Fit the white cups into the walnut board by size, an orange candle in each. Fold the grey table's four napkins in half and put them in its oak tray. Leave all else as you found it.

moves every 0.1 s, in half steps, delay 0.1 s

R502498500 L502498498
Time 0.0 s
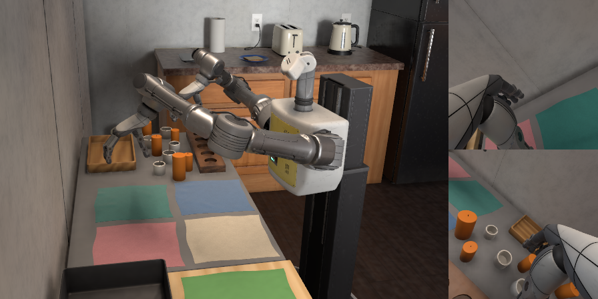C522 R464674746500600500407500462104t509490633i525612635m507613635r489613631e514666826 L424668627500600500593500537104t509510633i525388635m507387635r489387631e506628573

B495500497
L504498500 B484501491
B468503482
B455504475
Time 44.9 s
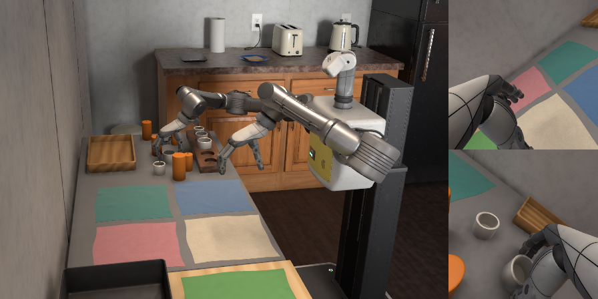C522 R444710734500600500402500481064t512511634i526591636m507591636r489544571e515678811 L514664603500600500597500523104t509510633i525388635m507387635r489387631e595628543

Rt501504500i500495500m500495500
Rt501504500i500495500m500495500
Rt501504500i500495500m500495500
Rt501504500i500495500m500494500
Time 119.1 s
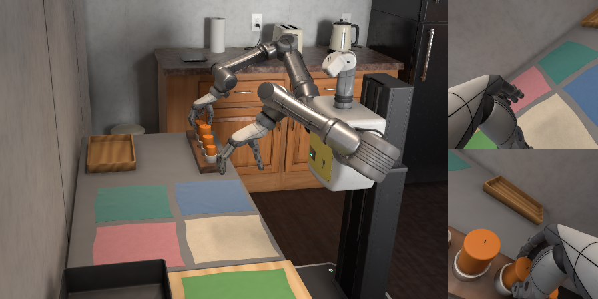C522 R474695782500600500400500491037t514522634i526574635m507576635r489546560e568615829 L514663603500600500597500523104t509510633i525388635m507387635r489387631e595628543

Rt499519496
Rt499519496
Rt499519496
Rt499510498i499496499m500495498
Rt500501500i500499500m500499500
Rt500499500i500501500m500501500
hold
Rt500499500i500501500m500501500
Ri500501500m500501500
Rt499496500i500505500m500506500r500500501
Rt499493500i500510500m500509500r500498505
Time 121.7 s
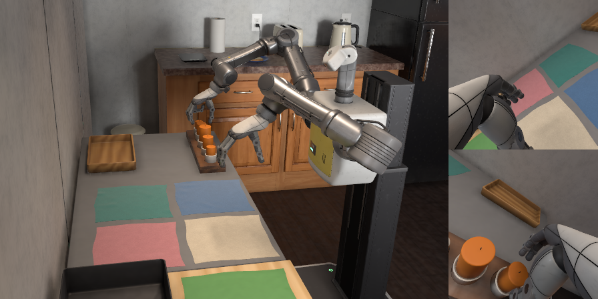C522 R474690782500600500400500491060t512513634i525588635m507589635r489543571e569610829 L514657603500600500597500523104t509510633i525388635m507387635r489387631e595622543

R502454500e498462502 L502454500e496458501
R502458500e496464503 L502460500e498460500
R502458500e496462503 L502458500e498458500
R504456499e496462503 L502456500e498458500
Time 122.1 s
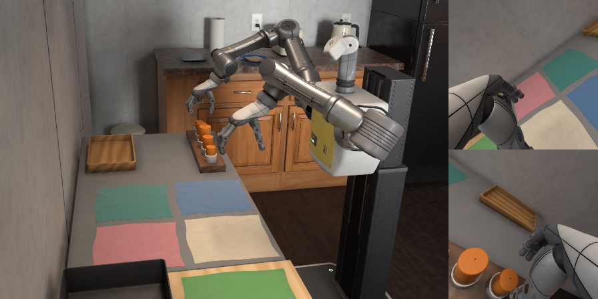C522 R474679782500600500400500491060t512513634i525588635m507589635r489543571e569600829 L514646603500600500597500523104t509510633i525388635m507387635r489387631e595613543

R504456499e496462503 L502456500e498458500
R502464500e494466503 L502466500e500460498
R502480502e493480503 L502482500e500472498
Le500490498
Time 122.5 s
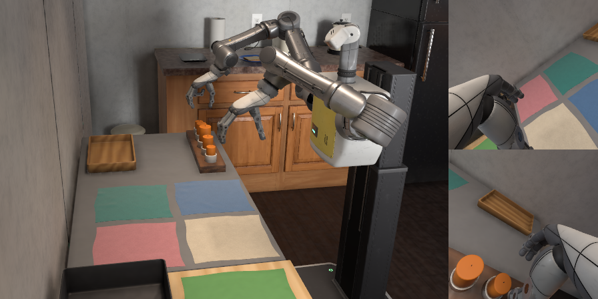C522 R475671782500600500400500491060t512513634i525588635m507589635r489543571e569592829 L514639603500600500597500523104t509510633i525388635m507387635r489387631e595604543

hold
hold
L504496499
hold
Rt500499500i500502500m500501500
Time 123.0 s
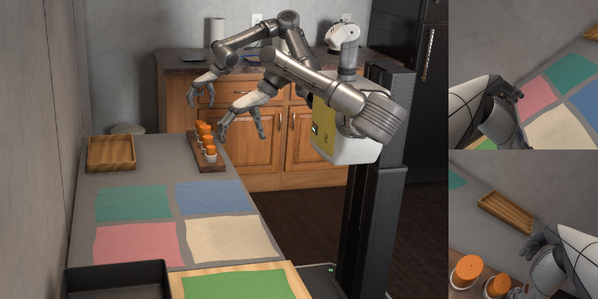C522 R475671782500600500400500491060t512513634i525588635m507589635r489543571e568590829 L514639603500600500597500523104t509510633i525388635m507387635r489387631e595602543

R502498500t499493501i500509502m500505501r500499508
Rt498485501i500517501m500513501r499503531
Rt497481499i499517500m499520500r498534555
Rt498485498i499514498m499518499r498564550
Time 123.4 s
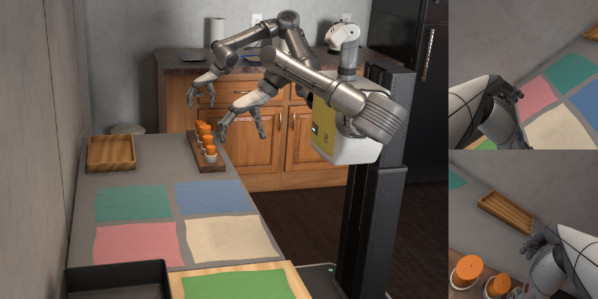C522 R474671782500600500400500491076t511505635i525598637m507594636r489541583e568591829 L514639603500600500597500523104t509510633i525388635m507387635r489387631e595602543

Ri500507498r500560526
Rr502532505
Rr501515498
Rt500502500i500503499m500499500r501503499 Lt500499500i500501500m500501500r500501500
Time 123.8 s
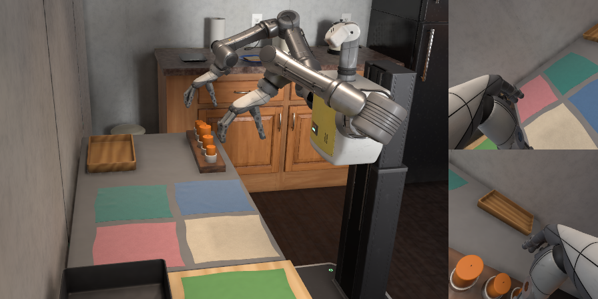C522 R475671782500600500400500491104t509490633i525609636m506612635r488605633e568591829 L514638603500600500597500523104t509510633i525388635m507387635r489387631e595602543

R503498495t501505500i500500499m500496500r500497499 L502500498t501496501i500504501m500504500r500504500
R504498491t501508500i500497499m500492500r500491499 L502502498t501493500i500507500m500508500r500508500
R505498483t502510500i500494499m500490500r500490500 L503506495t501491500i500509500m500510500r500510500
R506498477t502510500i500494498m500489500r500490500 L503508493t502490500i500510500m500511500r500510500
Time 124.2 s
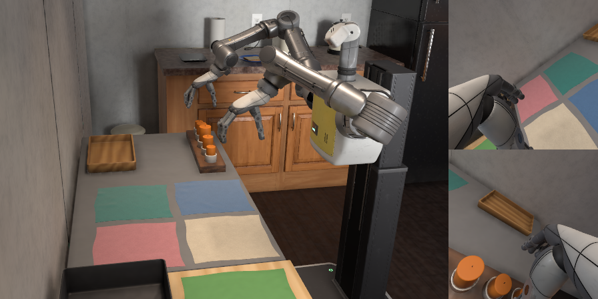C522 R475671781500600500400500491095t510496633i525606637m506608635r489604631e568591829 L514639603500600500597500523098t509506634i525392636m506392635r489391631e595603543

R506498468500498502500t502511500i500493499m500489500r500489500 L502510491t502490500i500510500m500510500r500510500
R507500460t502510500i500492500m500489500r500489500 L502514489t502490500i500510500m500511500r500510500
R505500452500498500500t502511500i500490500m500489500r500490500 L502516487t502489500i500511500m500511500r500511500
R506500446500496500500t501505500i500490500m500490500r500495500 L501518486t502489500i500511500m500511500r500511500
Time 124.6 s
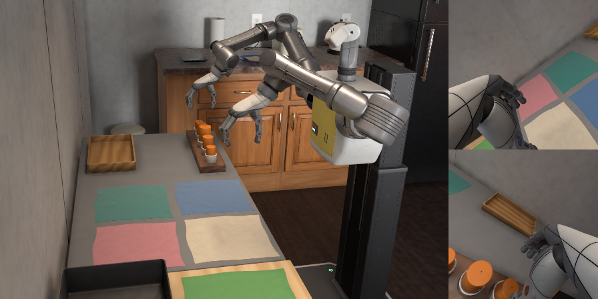C522 R475671776499600500400500490074t512507633i524598635m506596635r489592631e565595831 L514641602500600500597500523075t511495634i525404636m506403635r489403631e597603542

R507498440500496500500t501504500i500495500m500495500r500497500 L501522484t500494500i500503500m500501500r500506500
R510498433t501503500i500495500m500497500 L503526483t500502500i500501500m500501500r500501500
R510498425500496500500t500502500i500499500m501500500 L503528481t500501500i500502500m500502500r500501500
R510500415t500499500 L502530479t500498500i500502500m500501500r500502500
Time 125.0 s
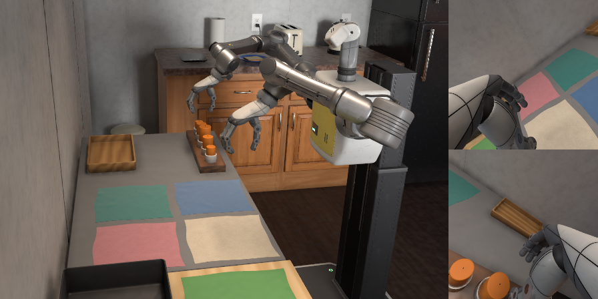C522 R476671763500600500401500488055t513516633i524588635m506585635r489585631e554615836 L514646598500600500597500523056t513485634i525413636m506412635r489414631e600605541

R511500404500496500500t500501501i500497500m500499500 L501534475t501482498i499509499m500504499
R511500398502494500500t500506500m500498500 L501536473t500499500i500501500m500502500
R513500396502494500500t500500501i501500500m499500500 L501538473t500502500
R513500396500494500500t500500501i501500500 L501538473t499506501
